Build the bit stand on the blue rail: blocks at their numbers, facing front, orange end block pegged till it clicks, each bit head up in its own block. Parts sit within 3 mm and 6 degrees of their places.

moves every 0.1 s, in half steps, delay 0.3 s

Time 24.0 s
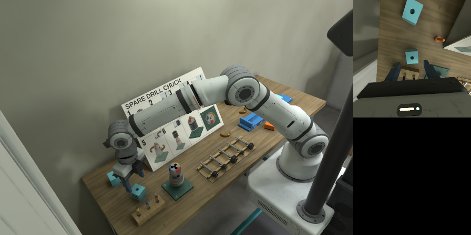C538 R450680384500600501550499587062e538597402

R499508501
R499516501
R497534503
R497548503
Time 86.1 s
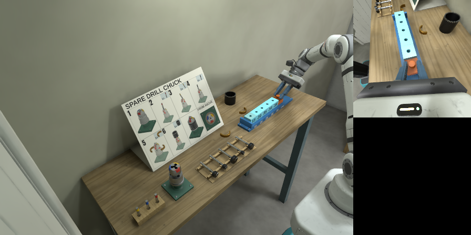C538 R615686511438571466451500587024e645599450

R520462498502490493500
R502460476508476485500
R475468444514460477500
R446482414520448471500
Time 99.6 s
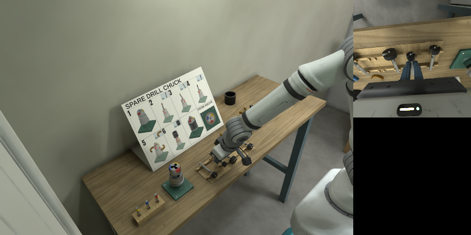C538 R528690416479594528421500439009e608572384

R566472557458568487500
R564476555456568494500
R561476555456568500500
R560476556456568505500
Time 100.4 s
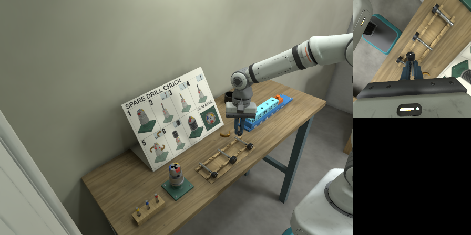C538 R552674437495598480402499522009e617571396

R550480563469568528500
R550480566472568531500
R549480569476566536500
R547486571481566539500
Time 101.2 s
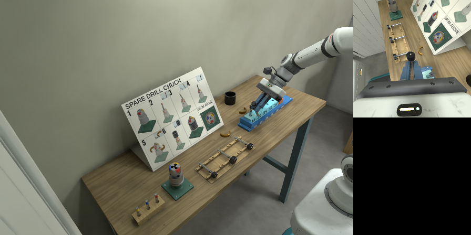C538 R574666465428566477469500595009e634571406

R513530559502542528500
R496524537502526517500
R489514518501512507500
R490506504
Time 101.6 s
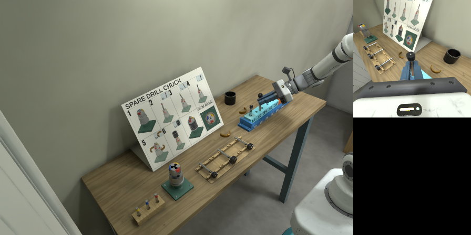C538 R581669478411544506507500600009e638573413

hold
hold
hold
hold
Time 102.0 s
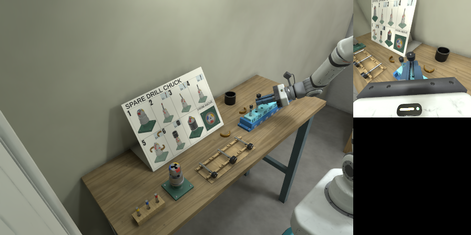C538 R580672483409538517519500598009e637575418

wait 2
R500502500
R499504501
R499508501
R500514500
R501522499
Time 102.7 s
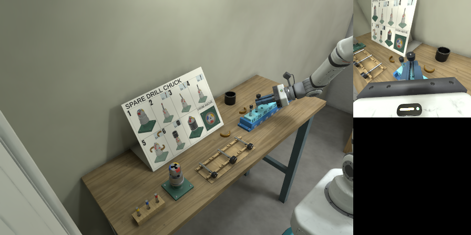C538 R580673483409538517518500598009e637575418

R500526500
R500530500
R499528501
R500522500
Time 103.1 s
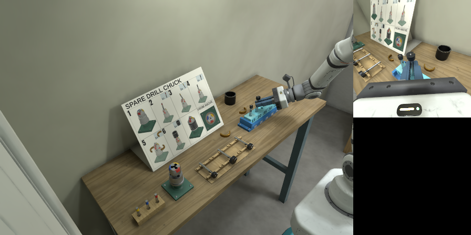C538 R580676483409538517518500598009e637577420

R500514500
R500506500
hold
hold
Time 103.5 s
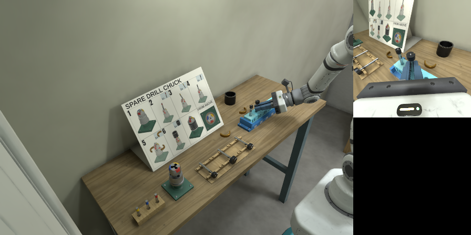C538 R579681484409538517518500598009e637579425

R500498500501500501511
hold
hold
hold
R501500499
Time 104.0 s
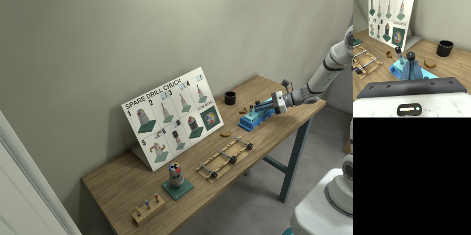C538 R579682484409537517518500598014e637580426

R511496498
R523490492499500499512
R538482479499494496500
R541476459499484490500
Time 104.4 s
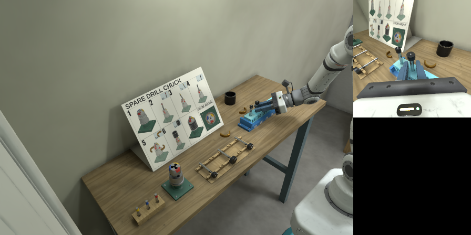C538 R580681483409537517518500598020e637579426

R520478436498468480500
R489482417500452470500
R454490412503440462500
R433496415507434458500
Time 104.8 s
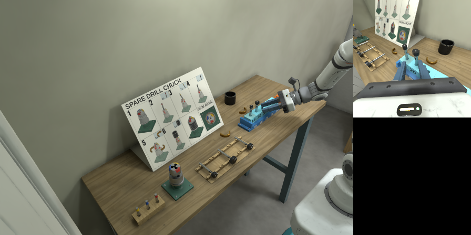C538 R587678478410541510511500599032e640577421

R423502419512432459500
R425506422516432461500
R430510423520434463500
R432510426526434466500
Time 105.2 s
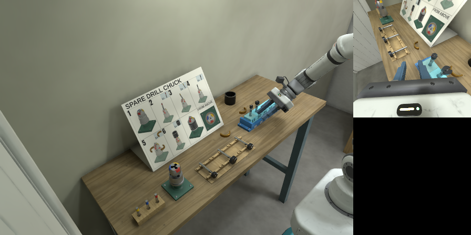C538 R577676461427564477470500595032e635573411

R435512429531434469500
R438512432534434472500
R436510434535434476500
R435510438538434482500
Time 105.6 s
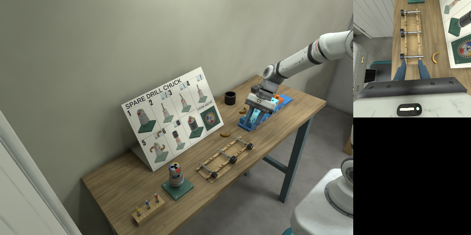C538 R563678445461584462429500571032e625572405

R435510441540434488500
R433510442543434490500
R430510442543434496500
R427510442542436502500
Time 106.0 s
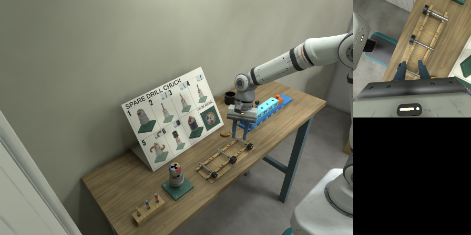C538 R549680432492596475405500531032e616572399

R427508442542436507500
R427508442542436510500
R425512442539436516500
R429514446535440517500
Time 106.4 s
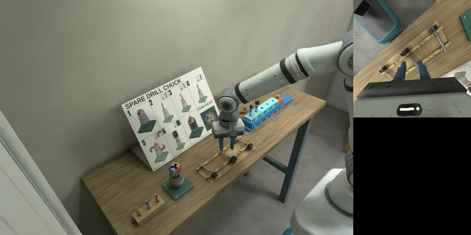C538 R535683421499600503401500484032e609573391

R445514455525454515500
R464510470516470512500
R482506487507486507500
hold
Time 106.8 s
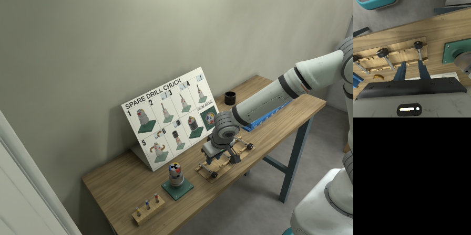C538 R520685409483595526417501444032e605573383

R500500500
hold
R500500500500500500496
R500508500
R497518500
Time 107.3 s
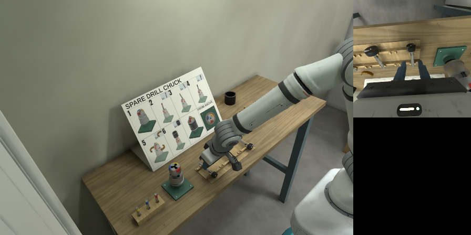C538 R517686407476593528423500436032e603574381

R497532500
R497542500500502500500
R497536500
R499522499501500501472
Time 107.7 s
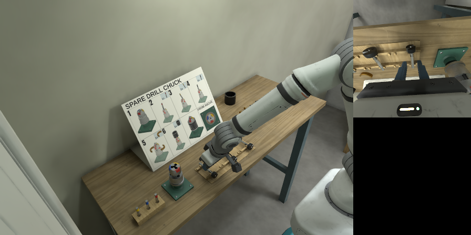C538 R517689406476593529423500436028e602574381

R500510500
hold
R500502500
hold
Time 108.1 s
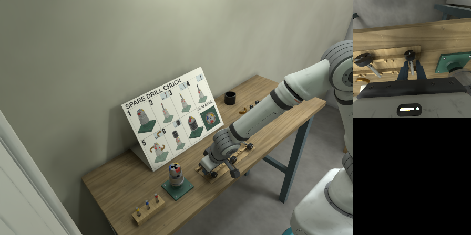C538 R516695406476593529423500436014e598576382

hold
R501488501499502499500
R507472505497504497500
R521448516492514494500
R540434534485528489500
R560438553474548486500
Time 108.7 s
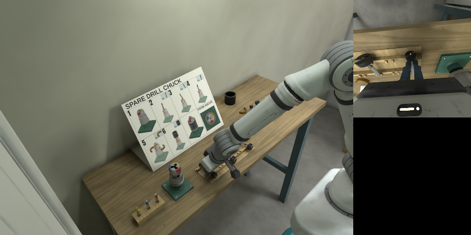C538 R516694407477593529422500437009e599576382

R577454565465560483500
R583466570460566486500
R583472573458568490500
R583476573456568494500
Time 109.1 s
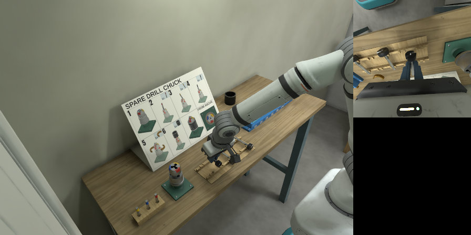C538 R524683413487597523412499453009e606573384

R580478573458568498500
R576476574457568504500
R575476575457568510500
R572476575460568515500
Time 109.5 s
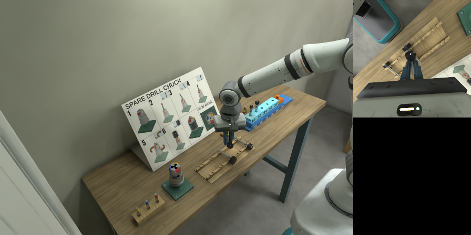C538 R540677427499600496400499498009e612572392

R570476577462568518500
R569476578465566524500
R569476584469566528500
R570476585472568531500
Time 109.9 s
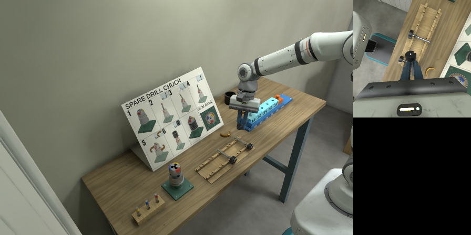C538 R555672442484594469411499546009e619571400

R570476585474568534500
R570480585481568539500
R571488587486568540500
R570504588491568544500
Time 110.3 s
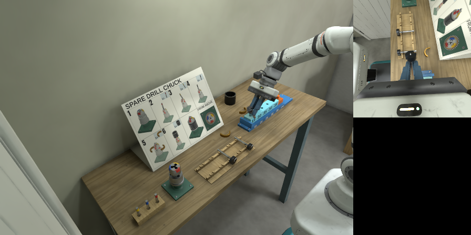C538 R569667459450579465443500582009e628572406

R563518589495564542500
R542530581500554538500
R519534564503542530500
R498530540502524517500
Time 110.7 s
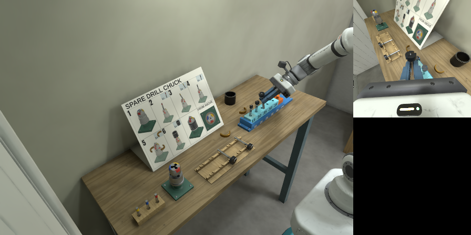C538 R586666479416554494493500600009e639573413

R487518518501510507500
R488506505
hold
R499500499500500500500
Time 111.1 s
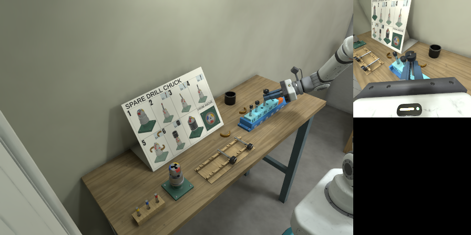C538 R590671490409538516518501598009e641577421

hold
hold
R500498500
hold
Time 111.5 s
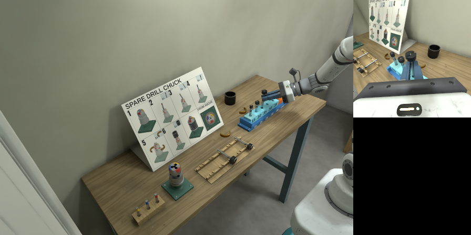C538 R588672490409538517519500598009e641577422

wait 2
R500502500
R500504500
R501510501
R503514500
R503520500
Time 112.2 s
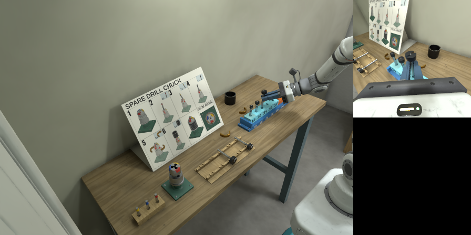C538 R588673490409538517519500598009e641578422

R500526500
R500530500
R500528500
R500522500
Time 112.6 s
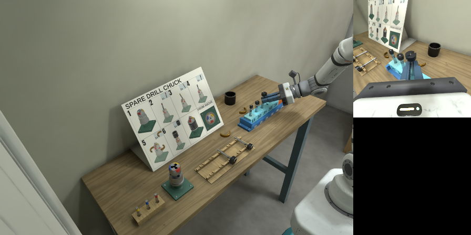C538 R588677490409538517519500598009e641579425

R500514500
R500506500
hold
hold
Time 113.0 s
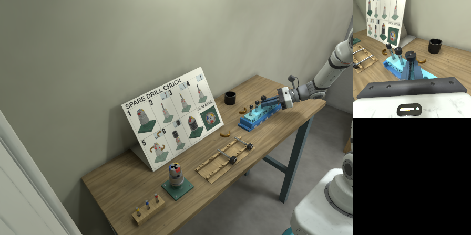C538 R588681491409538517519500598009e641581429

R500500500500500500511
hold
hold
hold
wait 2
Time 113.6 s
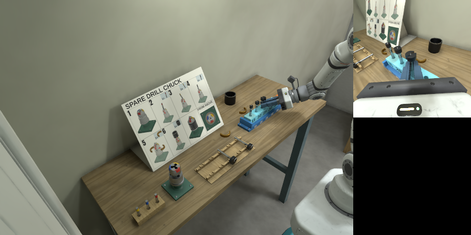C538 R588682491409538517519500598010e641581429

R501498499
R511496498
R523490492500500500520
R539480480499494496500
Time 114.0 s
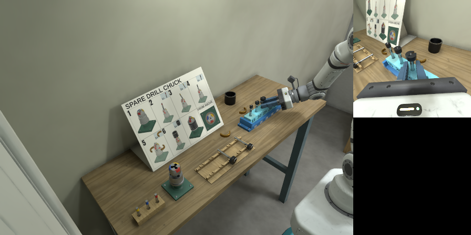C538 R588682491409538517519500598020e641581429

R545468464499484490500
R528458442497466481500
R499456425496452472500
R468464424499440463500
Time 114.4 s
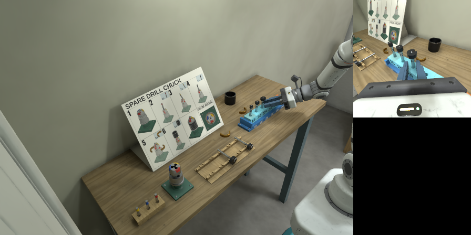C538 R594679488409539515516501599020e644579424

R449472433502432458500
R446484444506430456500
R451494450512430457500
R461504452517432460500
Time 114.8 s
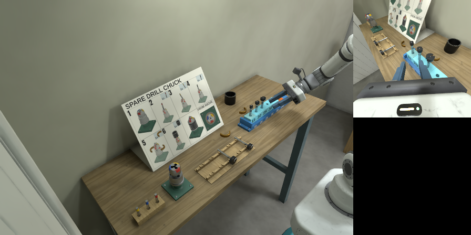C538 R592671474419557484482502598040e639574414

R468510453521432461500
R472516458527432464500
R473518459531430469500
R473522462534430472500
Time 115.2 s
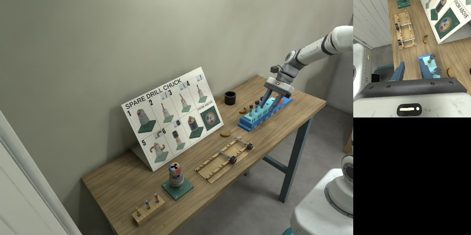C538 R583670464455579459439506579040e629573411

R472522463536430475500
R469522466539430480500
R466520466540430488500
R463522469541430492500
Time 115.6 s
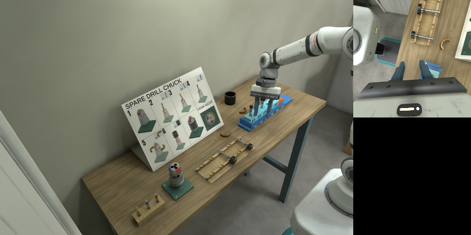C538 R578674456490593463412509547040e623573407

R459520470543430496500
R456520470542428502500
R455520468542428507500
R455522468541430512500
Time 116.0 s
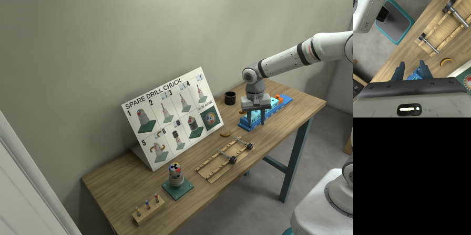C538 R571678450512599492401512502040e620571398

R456524470536436513500
R464520476528450512500
R477514483517466509500
R488506492508482506500
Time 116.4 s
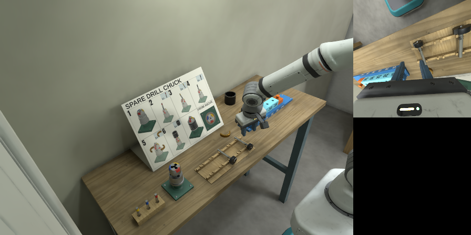C538 R562683444504596527411515457040e622569388

R496502498
hold
hold
hold
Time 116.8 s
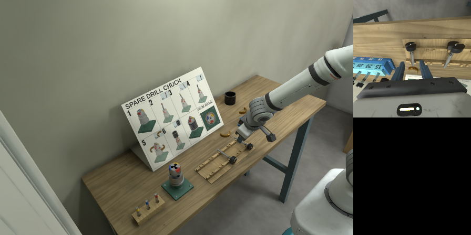C538 R557686440489591539424518437040e624568385

hold
R503508500500502500488
R504518502
R507534502
R506540503500502500500
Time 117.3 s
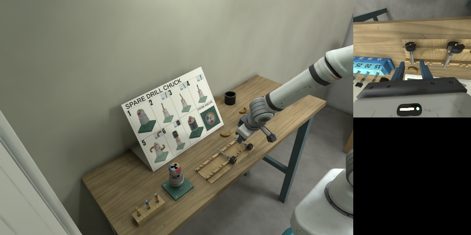C538 R557686440488591539424517437040e624568385

R504534502
R503522503500500500472
R504512502
hold
